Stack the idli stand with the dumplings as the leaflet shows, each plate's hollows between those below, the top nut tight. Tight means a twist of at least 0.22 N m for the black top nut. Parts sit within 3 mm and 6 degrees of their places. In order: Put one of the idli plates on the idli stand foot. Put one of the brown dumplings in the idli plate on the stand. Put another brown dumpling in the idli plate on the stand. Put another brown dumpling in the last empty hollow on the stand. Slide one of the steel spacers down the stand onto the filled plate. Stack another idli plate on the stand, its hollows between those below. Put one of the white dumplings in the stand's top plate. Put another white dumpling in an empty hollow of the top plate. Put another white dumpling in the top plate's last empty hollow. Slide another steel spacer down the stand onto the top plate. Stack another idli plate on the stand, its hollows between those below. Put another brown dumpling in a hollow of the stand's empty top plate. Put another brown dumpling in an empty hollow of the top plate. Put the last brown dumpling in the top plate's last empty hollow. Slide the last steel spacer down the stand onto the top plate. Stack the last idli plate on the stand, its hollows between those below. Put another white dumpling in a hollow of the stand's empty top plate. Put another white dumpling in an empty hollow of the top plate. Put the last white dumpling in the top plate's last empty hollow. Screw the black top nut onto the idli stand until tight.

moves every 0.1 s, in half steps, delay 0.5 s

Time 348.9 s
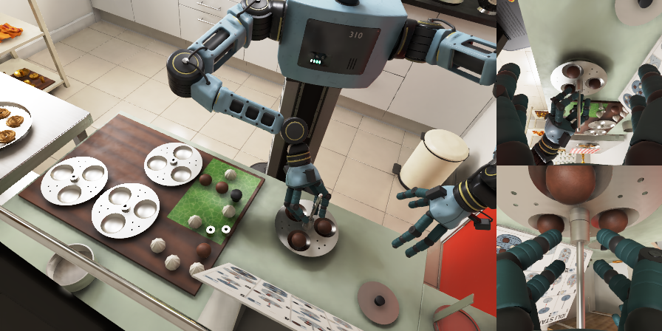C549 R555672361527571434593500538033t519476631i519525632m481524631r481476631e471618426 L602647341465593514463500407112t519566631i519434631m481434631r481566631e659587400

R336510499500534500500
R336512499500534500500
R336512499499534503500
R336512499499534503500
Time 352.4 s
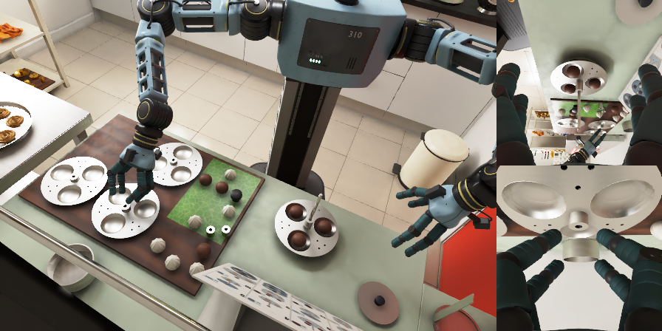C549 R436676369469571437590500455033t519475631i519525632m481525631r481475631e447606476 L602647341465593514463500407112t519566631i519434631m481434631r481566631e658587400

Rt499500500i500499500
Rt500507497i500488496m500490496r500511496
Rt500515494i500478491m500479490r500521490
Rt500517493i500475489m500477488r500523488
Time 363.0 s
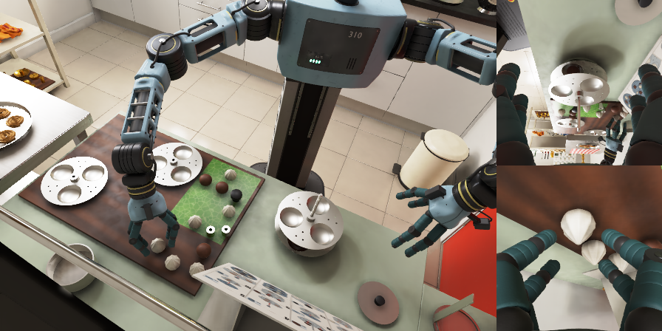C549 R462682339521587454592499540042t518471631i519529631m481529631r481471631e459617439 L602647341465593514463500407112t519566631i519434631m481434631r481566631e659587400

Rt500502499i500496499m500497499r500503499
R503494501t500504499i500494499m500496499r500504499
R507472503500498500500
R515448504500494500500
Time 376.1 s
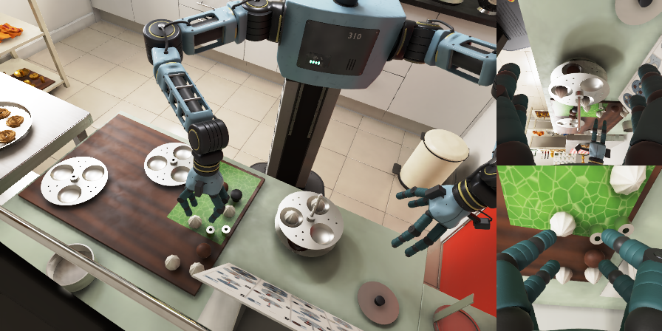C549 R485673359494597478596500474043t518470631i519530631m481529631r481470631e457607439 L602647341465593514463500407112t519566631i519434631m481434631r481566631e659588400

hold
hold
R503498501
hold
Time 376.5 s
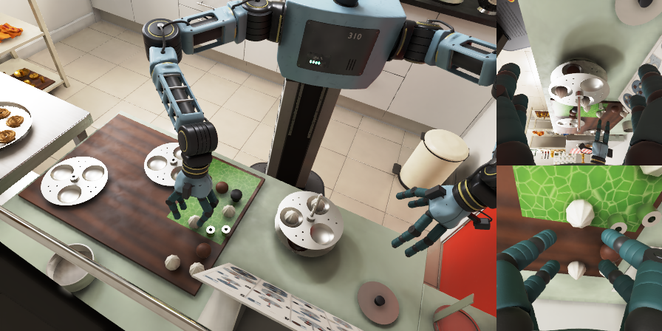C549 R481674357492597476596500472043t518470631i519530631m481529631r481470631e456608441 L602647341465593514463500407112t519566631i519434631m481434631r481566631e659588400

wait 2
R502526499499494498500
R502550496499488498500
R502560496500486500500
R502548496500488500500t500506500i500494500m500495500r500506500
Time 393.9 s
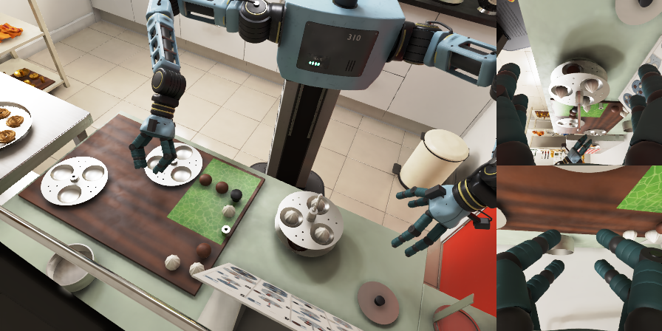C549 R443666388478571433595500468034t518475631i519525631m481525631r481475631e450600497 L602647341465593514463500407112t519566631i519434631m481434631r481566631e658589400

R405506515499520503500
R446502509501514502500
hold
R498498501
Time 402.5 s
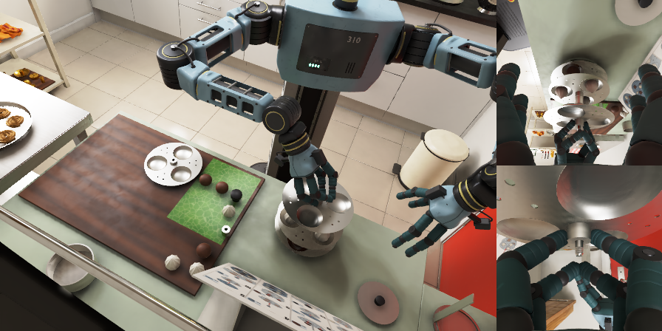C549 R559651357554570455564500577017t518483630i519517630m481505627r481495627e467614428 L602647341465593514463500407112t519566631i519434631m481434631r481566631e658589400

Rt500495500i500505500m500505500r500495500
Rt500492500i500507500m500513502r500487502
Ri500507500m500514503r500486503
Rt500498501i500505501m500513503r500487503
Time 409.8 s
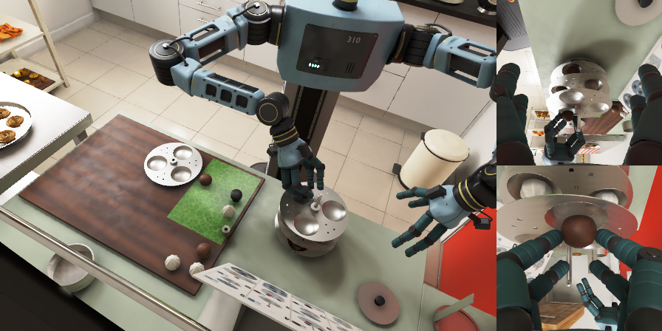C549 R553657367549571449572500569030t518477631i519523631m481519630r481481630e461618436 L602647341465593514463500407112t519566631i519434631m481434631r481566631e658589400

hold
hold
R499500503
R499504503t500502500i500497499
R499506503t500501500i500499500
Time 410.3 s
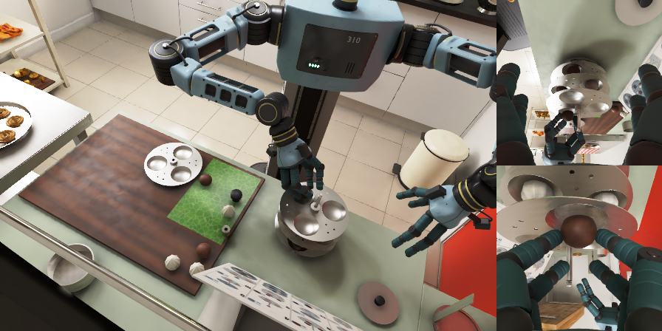C549 R553657368549571449572500569030t518477631i519523631m481519630r481481630e461618436 L602647341465593514463500407112t519566631i519434631m481434631r481566631e658589400

Rt500499500i500501500m500501500r500499500
Rt500497500i500503500m500504500r500496500
Rt500496500i500504500m500505500r500495500
R499500503m500504500r500496500
Ri500503500m500505501r500495501
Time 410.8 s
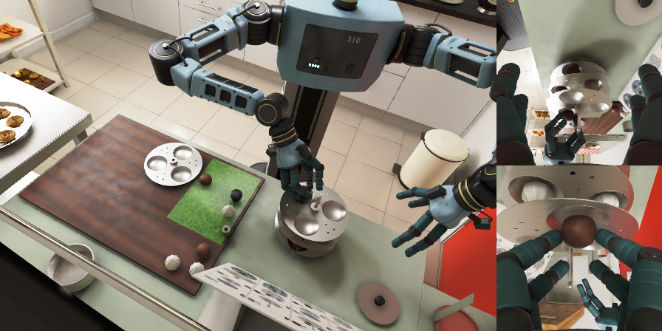C549 R552657368549571449572500569030t518477631i519523631m481519630r481481630e461618436 L602647341465593514463500407112t519566631i519434631m481434631r481566631e658589400

Rm500504501r500496501
R499496503i500501500m500504501r500496501
R493478504
R479460509501502502500t500497500i500502500m500504500r500496500
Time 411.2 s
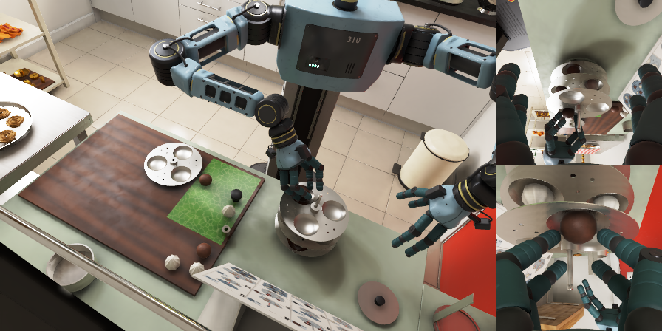C549 R552658368549571449572500569036t518474631i519526631m481522630r481478630e461618436 L602647341465593514463500407112t519566631i519434631m481434631r481566631e658589400

R449468522504506507500e475470531
R420490534511510512500m500503500r500497500
R400514540517514515500
R393530542520516516500
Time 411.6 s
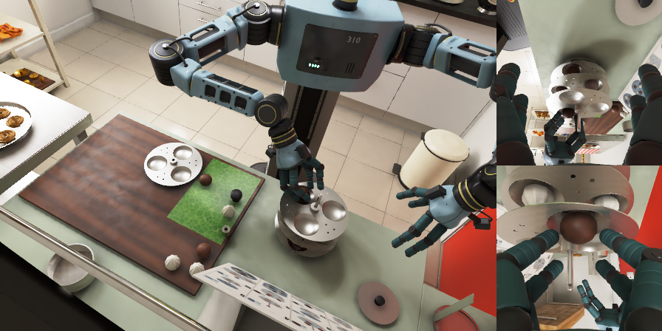C549 R552658368549571449572500569039t518473631i519528631m481526631r481474631e460618437 L602647341465593514463500407112t519566631i519434631m481434631r481566631e658589400

R393536542522518514500
R396540543523518516500
R396540543523518516500
R395540544523518516500
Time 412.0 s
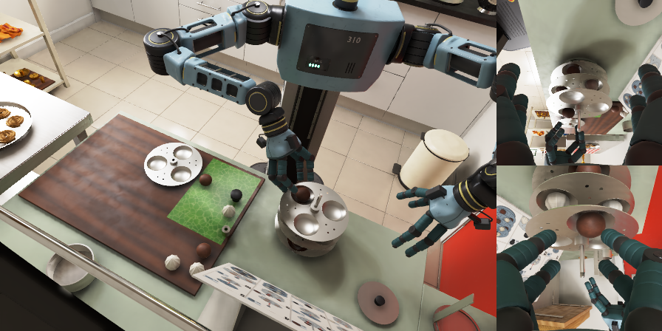C549 R540654372542576450576500565043t518470631i519529631m481530631r481470631e455613445 L602647341465593514463500407112t519566631i519434631m481434631r481566631e658589400

R393538542523518516500
R393540542524518515500
R393540542526518514500
R397538540525518512500
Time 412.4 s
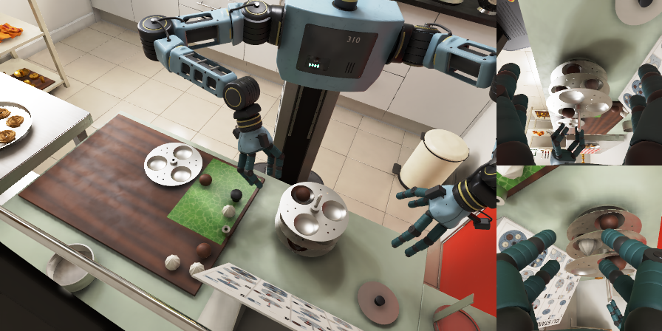C549 R523660379532584456582500558043t518470631i519529631m481530631r481470631e450612454 L602647341465593514463500407112t519566631i519434631m481434631r481566631e658589400

R412534537522514512500
R429526530517512511500
R457516519
R481506511505504504500
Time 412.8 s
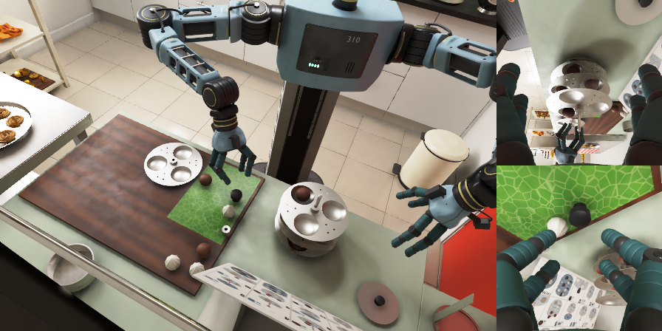C549 R504667386520592465588500548043t518470631i519529631m481530631r481470631e448610465 L602647341465593514463500407112t519566631i519434631m481434631r481566631e658589400

hold
hold
hold
hold
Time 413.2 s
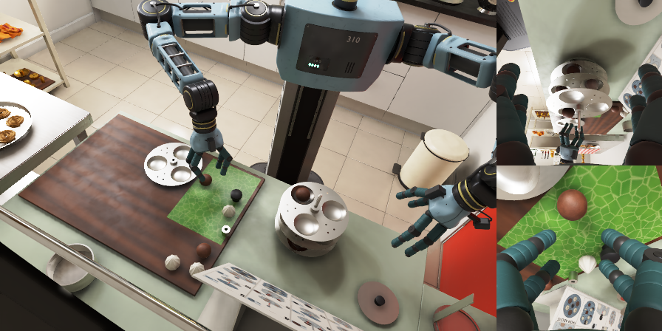C549 R488673392511596475591500541043t518470631i519529631m481530631r481470631e447609472 L602647341465593514463500407112t519566631i519434631m481434631r481566631e658589400

hold
R503500501
hold
hold
hold
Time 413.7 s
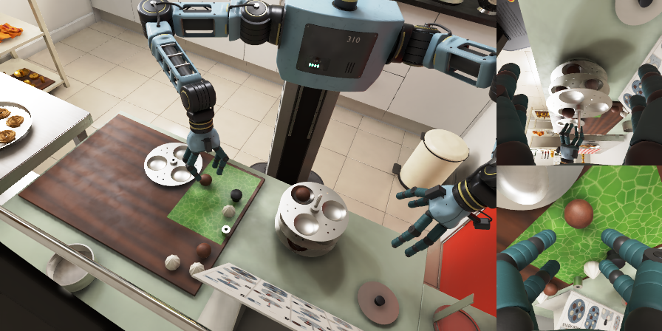C549 R487674392510597476592500540043t518470631i519529631m481530631r481470631e447609473 L602647341465593514463500407112t519566631i519434631m481434631r481566631e658589400

R502524499
R503548498
R503558498
R502548499t500506500i500494500m500494500r500506500
R502530499t500501500i500498500m500498500r500502500
R501516502t500503500i500495499m500496500r500504500
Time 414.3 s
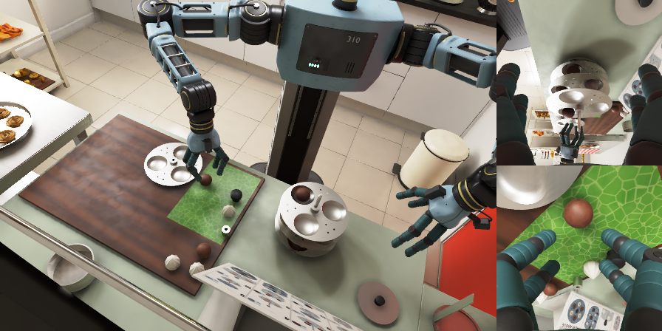C549 R487674392510597476592500540043t518470631i519529631m481530631r481470631e447609473 L602647341465593514463500407112t519566631i519434631m481434631r481566631e658589400

Rt500505500i500495500m500496500r500504500
Rt500505500i500495500
Rt500505500i500496500m500496500r500504500
Rt500499500i500501500m500496500r500504500
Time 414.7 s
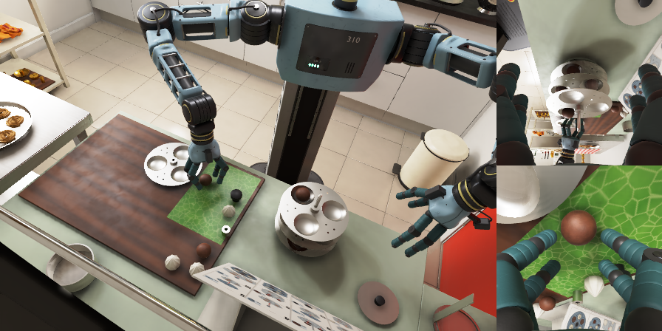C549 R487684391510597477592500540039t518472631i519528631m481528631r481472631e447611470 L602647341465593514463500407112t519566631i519434631m481434631r481566631e658589400

Rm500496500r500504500
R501494502t500504499i500494499m500497499r500503499
R503472501
R505446497
R519418478500504500500m500499500r500501500
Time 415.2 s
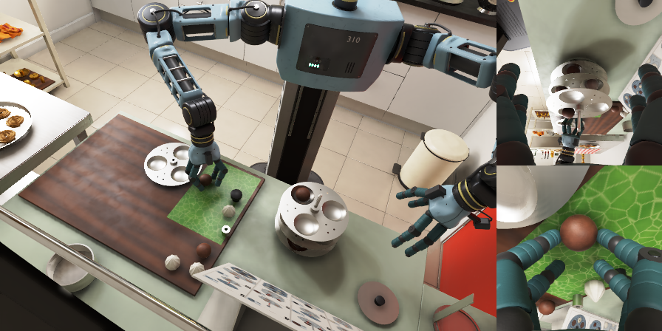C549 R487685391510597476592500540033t518475631i519525631m481522631r481478631e447611470 L602647341465593514463500407112t519566631i519434631m481434631r481566631e658589400

R536406452500510500500e506490443
R556414422500514500500
R572430402500516500500
R585446393500516500500
R592454393500516500500
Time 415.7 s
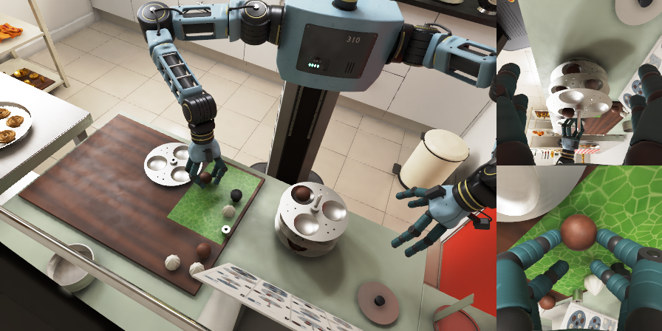C549 R488681391510597476592500540031t518476631i519524631m481520630r481480630e447611471 L602647341465593514463500407112t519566631i519434631m481434631r481566631e658589400

R601458399497518499500
R609460408497518499500
R619462419497518499500
R625464429497516499500
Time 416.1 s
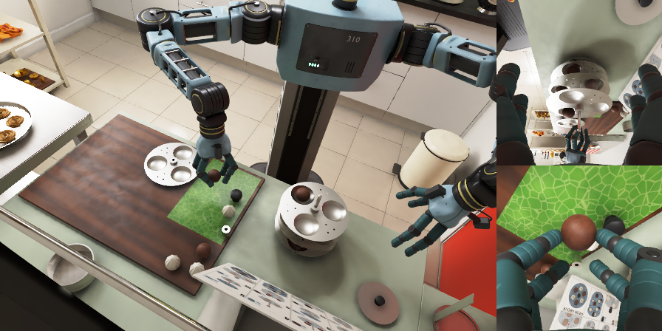C549 R496666379508597476594500533030t518477631i519523631m481519630r481481630e450610457 L602647341465593514463500407112t519566631i519434631m481434631r481566631e658589400

R633470440497516499500e609480408
R636476448497516499500
R627492456497516499500
R610512463497514499500
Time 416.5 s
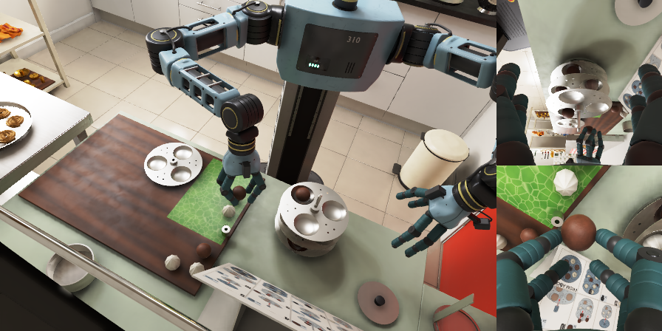C549 R513658361506597476597500523030t518477631i519523631m481519630r481481630e461610434 L602647341465593514463500407112t519566631i519434631m481434631r481566631e658589400

R571530477
R534538489497504499500
R509530499
hold
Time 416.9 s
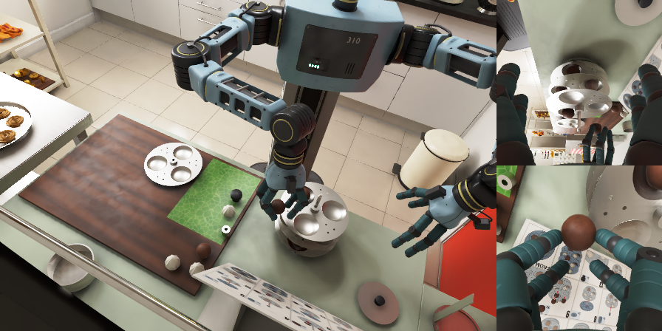C549 R536653349503597475599500512030t518477631i519523631m481519630r481481630e480607417 L602647341465593514463500407112t519566631i519434631m481434631r481566631e658590400

hold
hold
hold
hold
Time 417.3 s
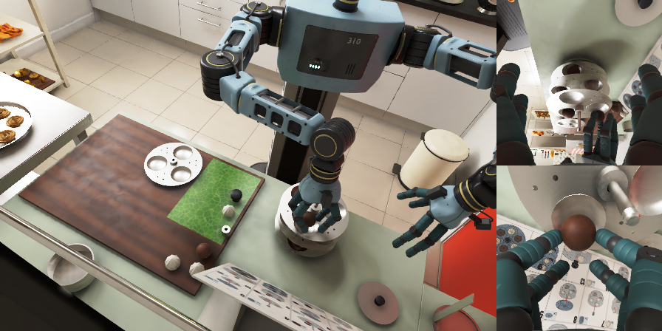C549 R551656343501597475600500506030t518477631i519523631m481519630r481481630e495608410 L602647341465593514463500407112t519566631i519434631m481434631r481566631e659590400

R497498502
R495498503
hold
hold
hold
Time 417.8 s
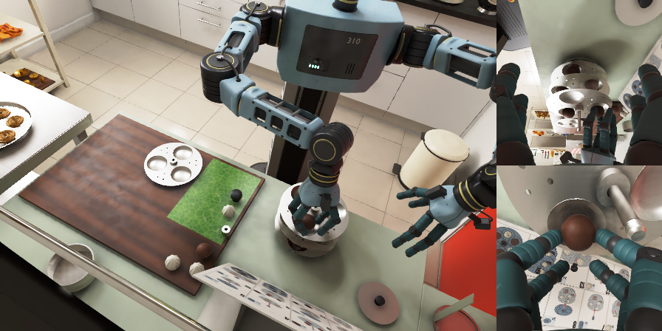C549 R551659343502597474600500506029t518477631i519523631m481519630r481481630e495609410 L602647341465593514463500407112t519566631i519434631m481434631r481566631e659590400

R497502502
R497506502t500502500i500497499
R497508502t500501500i500499500
R499506503t500499500i500501500m500501500r500499500
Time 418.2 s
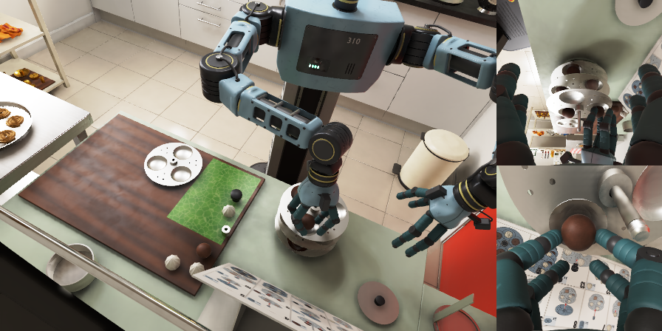C549 R551659343502597474600500506029t518477631i519523631m481519630r481481630e494609411 L602647341465593514463500407112t519566631i519434631m481434631r481566631e658590400

Rt500497500i500503500m500504500r500496500
Rt500495500i500505500m500505500r500495500
hold
Rt500498500m500505501r500495501
hold
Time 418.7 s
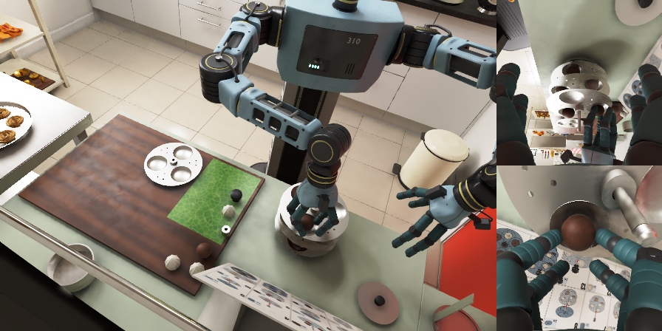C549 R551660343502597474600500506030t518477631i519523631m481519630r481481630e494609411 L602647341465593514463500407112t519566631i519434631m481434631r481566631e658590400

R498496504t500497500i500503500m500506501r500494501
R494474516
R484454527498500501500
R451456530496504501500t500499500
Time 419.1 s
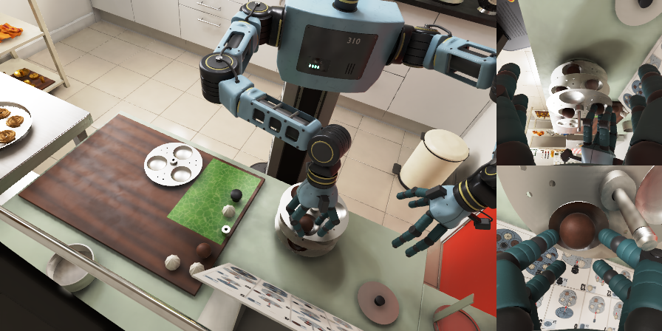C549 R551660343502597474600500506039t518472631i519527631m481523630r481477630e494609411 L602647341465593514463500407112t519566631i519434631m481434631r481566631e658590400

R413478522490506499500
R386508506487510499500m500501500r500499500
R377532495486510500500
R377544488486510500500
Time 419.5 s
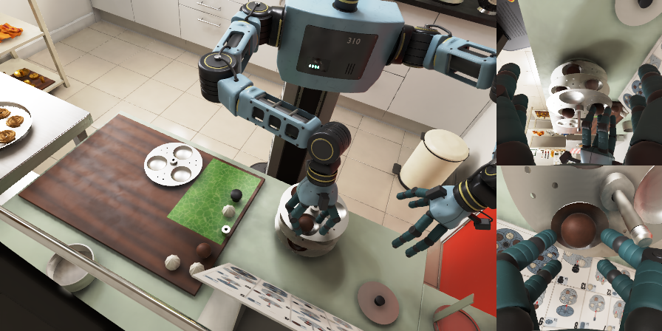C549 R550658345502597474600500506043t518470631i519529631m481528631r481472631e493609411 L602647341465593514463500407112t519566631i519434631m481434631r481566631e658590400

R380546486486510500500
R380546486487510502500
R380546486485510503500
R380548486485510503500e457512548
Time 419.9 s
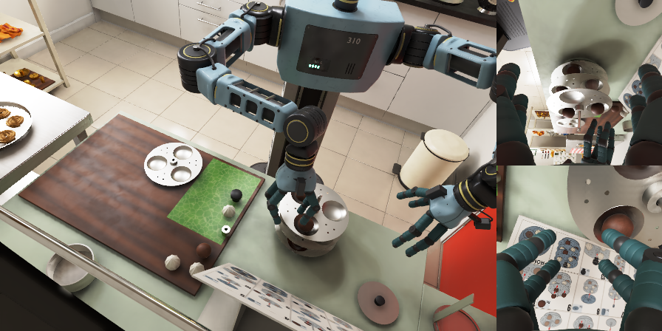C549 R535655347501595468600500502044t518470631i519530631m481529631r481471631e481607416 L602647341465593514463500407112t519566631i519434631m481434631r481566631e658590400

R383546487484510501500
R397538489487510502500
R418530492489508502500
R451518494
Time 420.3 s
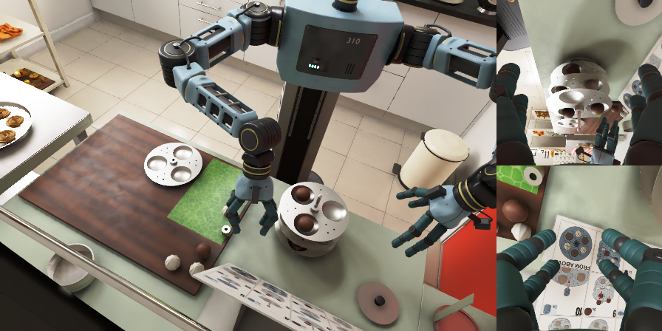C549 R514663344499592460600500496044t518470631i519530631m481530631r481470631e469612426 L602647341465593514463500407112t519566631i519434631m481434631r481566631e658590400

R479508497496502501500
R496500501
hold
hold
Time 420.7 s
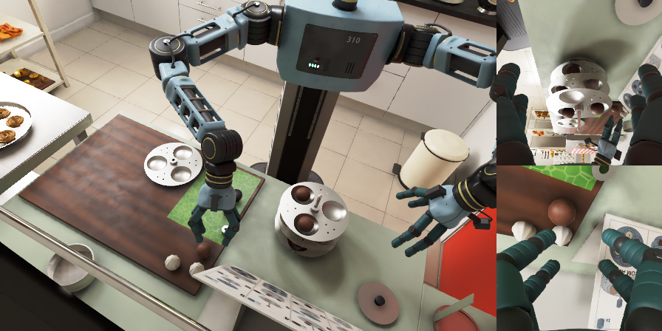C549 R494671341496588452600500490044t518470631i519530631m481530631r481470631e461614434 L602647341465593514463500407112t519566631i519434631m481434631r481566631e658589400

hold
hold
hold
R504498502
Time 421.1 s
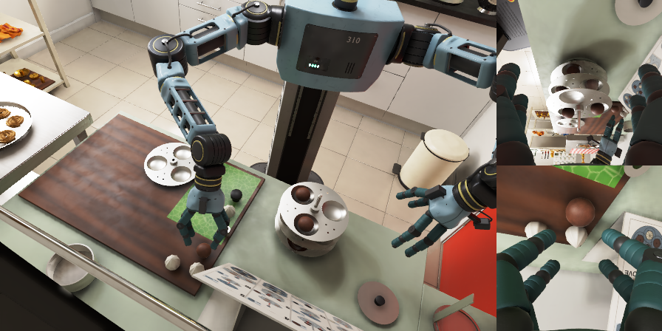C549 R489673340495587450599500489044t518470631i519530631m481530631r481470631e460615437 L602647341465593514463500407112t519566631i519434631m481434631r481566631e658589400

hold
hold
R501498502
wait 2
R501514497
R501530490
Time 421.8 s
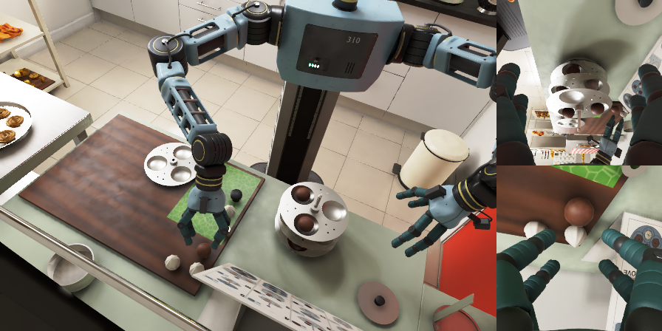C549 R489673340495587450599500489044t518470631i519530631m481530631r481470631e460615437 L602647341465593514463500407112t519566631i519434631m481434631r481566631e658589400

R500544486
R499548484
R498540487
R500528493t500506500i500493500m500494500r500506500
R501516497t500502500i500497500m500498500r500502500
R502508499t500503499i500495499m500495499r500505499
